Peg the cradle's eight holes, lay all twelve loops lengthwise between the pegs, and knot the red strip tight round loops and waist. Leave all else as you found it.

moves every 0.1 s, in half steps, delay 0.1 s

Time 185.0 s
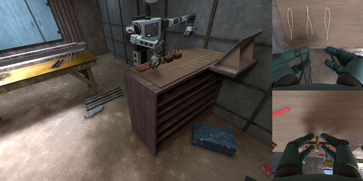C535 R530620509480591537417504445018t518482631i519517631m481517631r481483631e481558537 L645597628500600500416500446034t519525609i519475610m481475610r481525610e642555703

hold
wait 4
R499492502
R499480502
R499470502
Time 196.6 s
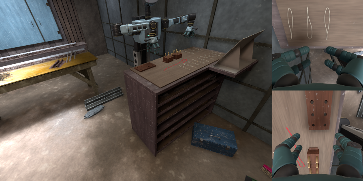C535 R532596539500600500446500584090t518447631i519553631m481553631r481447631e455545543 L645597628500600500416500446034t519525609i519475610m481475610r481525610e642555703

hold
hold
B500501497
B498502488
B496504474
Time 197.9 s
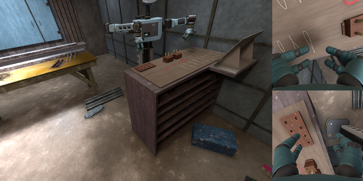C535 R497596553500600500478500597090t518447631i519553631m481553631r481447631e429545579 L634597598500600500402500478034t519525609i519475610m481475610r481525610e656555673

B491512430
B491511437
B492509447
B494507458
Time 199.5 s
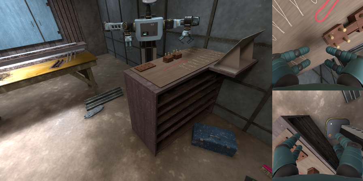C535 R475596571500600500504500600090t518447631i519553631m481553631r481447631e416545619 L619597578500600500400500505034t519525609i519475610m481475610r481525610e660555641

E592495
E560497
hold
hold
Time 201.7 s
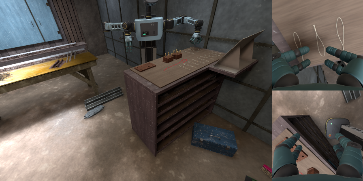C535 R475596571500600500504500600090t518447631i519553631m481553631r481447631e416545619 L666614623499600499405499470034t519525609i519475610m481475610r481525610e641553696

L565522562501486498500e486432503
L539514539e497440493
Le499466494
hold
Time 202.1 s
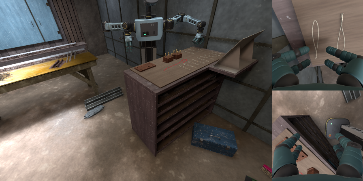C535 R475596571500600500504500600090t518447631i519553631m481553631r481447631e416546619 L678618635499600500408499461034t519525609i519475610m481475610r481525610e638546698

hold
hold
L503518495
L505540489500498500500
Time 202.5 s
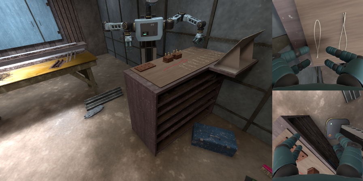C535 R475596571500600500504500600090t518447631i519553631m481553631r481447631e416545619 L678618635500600500408500461034t519525609i519475610m481475610r481525610e638545697

L506554487
L506556490
L503552495
L501546498e513518491
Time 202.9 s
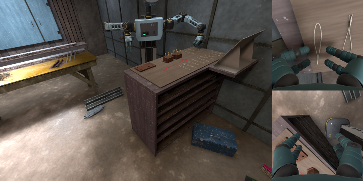C535 R475596571500600500504500600090t518447631i519553631m481553631r481447631e416545619 L679626633500600500408500460034t519525609i519475610m481475610r481525610e641546695

L497530501e507514497
hold
hold
hold
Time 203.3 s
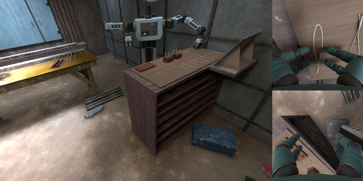C535 R475596571500600500504500600090t518447631i519553631m481553631r481447631e416545619 L679632633500600500408500460033t519525609i519475609m481475609r481525609e643548693

Lt500501501r500501501
Lm500499501
L499504502i500499501
L499502502t500495500i500505500m500505500r500495500
hold
Lt500495500r500495500
Lt500495500i500505500m500505500r500495500
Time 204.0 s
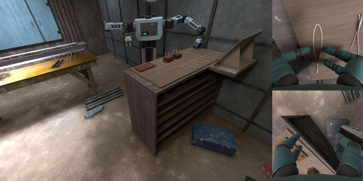C535 R475596571500600500504500600090t518447631i519553631m481553631r481447631e416545619 L679632633500600500408500460027t519521609i519478609m481478609r481522609e643549693

Lt500495500i500505500m500505500r500495500
Lt500495500i500505500m500505500r500495500
Lt500495500i500505500m500505500r500495500
Lt500495500i500505500m500505500r500495500
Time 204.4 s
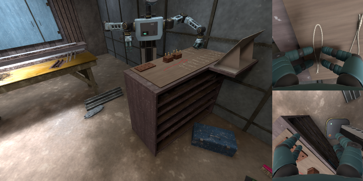C535 R475596571500600500504500600090t518447631i519553631m481553631r481447631e416545619 L679632633500600500408500460016t519515609i519483609m481483609r481516609e643549693

Lt500495500i500504500m500504500r500496500
Lt500495501i500504501m500504501r500496501
Lt500496501i500504501m500504501r500496501
Lt500495501i500504501m500504501r500496501
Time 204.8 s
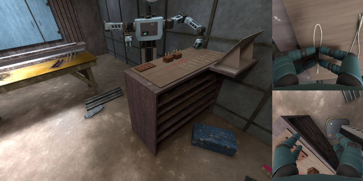C535 R475596571500600500504500600090t518447631i519553631m481553631r481447631e416545619 L679632633500600500408500460004t519509609i519488608m481489608r481511608e643549693

Lt500495500i500505500m500505500r500495500
Lt500495500i500505500m500505500r500495500
Lt500495500i500505500m500505500r500495500
Li500505500m500505500r500495500
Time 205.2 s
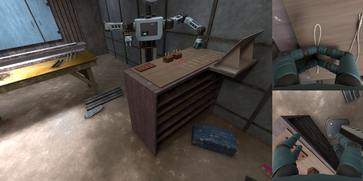C535 R475596571500600500504500600090t518447631i519553631m481553631r481447631e416545619 L679632633500600500408500460000t519504610i519492609m481493609r481506609e643549694

Li500506499m500506499r500494499
hold
Li500507498m500506498
Lt500495496i500506495m500506495r500494495
Lt500490491i500514488m500514488r500486488
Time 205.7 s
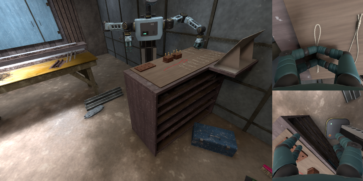C535 R475596571500600500504500600090t518447631i519553631m481553631r481447631e416545619 L679631633500600500408500460000t519504612i519492612m481494611r481506611e643548694

Lt500486485i500520479m500520479r500480479
Lt500485484i500522477m500521477r500479477
Lt500485485i500521478
hold
Lt500486486
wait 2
L499496502
L496468500
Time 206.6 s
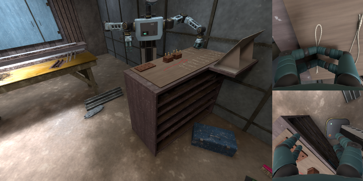C535 R475596571500600500504500600090t518447631i519553631m481553631r481447631e416545619 L679632633500600500408500460000t519502609i519493610m481495610r481505610e643549693

L489436495500496500500
L464424478500480500500
L439432459500462500500e494484501
L409448438500446500500e505492492
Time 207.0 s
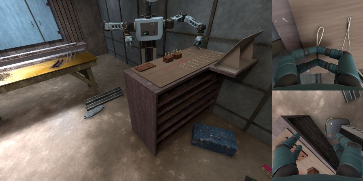C535 R476596571500600500504500600090t518447631i519553631m481553631r481447631e416545619 L678624631500600500410500457000t519502609i519493610m481495610r481505610e641546695

L393460425500436500500
L385466420499432502500
L381468418499430502500
L381468418499430502500
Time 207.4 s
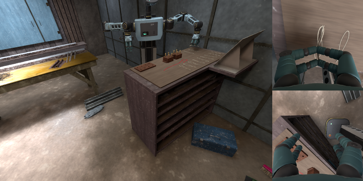C535 R475596571500600500504500600090t518447631i519553631m481553631r481447631e416545619 L661616619501600500430501429000t519502609i519493610m481495610r481505610e643544692

L381466418499428502500e552510422
L381466418499428502500e556520408
L380466417499430502500
L380468417499430502500
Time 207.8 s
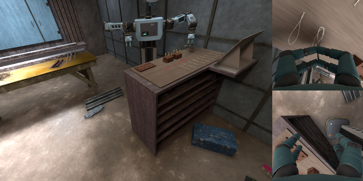C535 R475596571500600500504500600090t518447631i519553631m481553631r481447631e416545619 L641610605501600500466501406000t519502609i519493610m481495610r481505610e652545679

L380470420499430502500
L382474421498432503500
L385480423498438503500
L392490427499446502500
